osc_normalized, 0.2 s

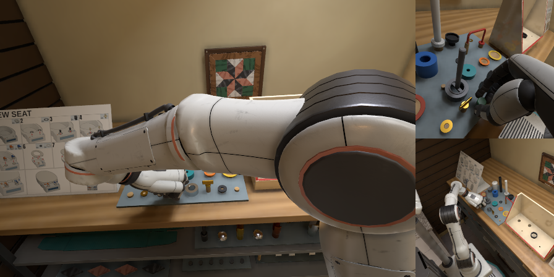R 446 361 53, 27 12 -96, 40 -92 0, 13, tips 22 48 178, 34 82 178, 8 81 178, -14 61 80, -31 59 72. Base. Camera -14 215 531, 84 1 -54, -2 -100 -5

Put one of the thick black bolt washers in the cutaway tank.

[0.000, -0.002, -0.003, 0.000, 0.000, 0.000, 1.00, 0.000, -0.014, 0.002, 0.002, 0.010, 0.008, 0.002, 0.011, 0.005, 0.000, 0.000, 0.000, 0.000, 0.000, 0.000, 0.000, 0.000, 0.000]
